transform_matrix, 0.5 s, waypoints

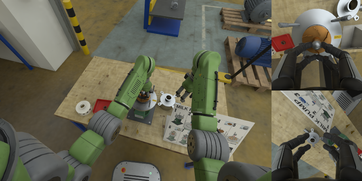R 498 -229 1064, 0 0 -100, -56 83 0, 36, tips 18 -26 147, 18 26 147, -18 26 147, -18 -26 146. L 520 6 1001, 0 0 -100, -30 -95 0, 18, tips 20 17 146, 18 -17 146, -18 -5 142, -18 5 142. Base. Head 6 56. Camera 106 6 1662, 56 5 -83, 10 -100 0
right matrix: -0.826 -0.564 -0.003 0.498 -0.564 0.826 0.003 -0.229 0.001 0.004 -1.000 1.064; gripper: 0.036; thumb: 0.018 -0.026 0.147; index: 0.018 0.026 0.147; middle: -0.018 0.026 0.147; ring: -0.018 -0.026 0.146
left matrix: 0.953 -0.304 -0.002 0.520 -0.304 -0.953 0.000 0.006 -0.002 0.000 -1.000 1.001; gripper: 0.018; thumb: 0.020 0.017 0.146; index: 0.018 -0.017 0.146; middle: -0.018 -0.005 0.142; ring: -0.018 0.005 0.142
base: 0.000 0.000 0.000
head: 0.097 0.975

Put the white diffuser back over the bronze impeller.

right matrix: -0.826 -0.564 -0.003 0.498 -0.564 0.826 0.003 -0.229 0.001 0.004 -1.000 1.065; thumb: 0.018 -0.027 0.147; middle: -0.018 0.026 0.146; ring: -0.018 -0.025 0.146
left matrix: 0.972 -0.234 -0.005 0.519 -0.234 -0.972 0.002 0.006 -0.005 -0.001 -1.000 1.001; gripper: 0.004; thumb: 0.019 0.015 0.146; index: 0.018 -0.016 0.146; middle: -0.018 -0.004 0.142; ring: -0.018 0.004 0.142
base: 0.000 0.000 0.001
